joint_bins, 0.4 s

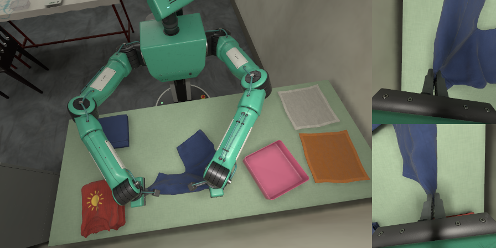R joints 105 25 -114 58 -67 81 -61, 765 -231 121, -1 4 -100, 100 -1 -1, 3. L joints 108 9 -117 53 115 -76 -52, 784 78 155, 12 -1 -99, -99 1 -12, 4. Torso joints 480. Base. Camera 819 6 947, -41 0 -91, 13 99 -6

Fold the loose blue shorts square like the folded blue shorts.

143 143 127 157 122 122 154 0 141 131 133 142 120 128 127 14 128 128 128 128
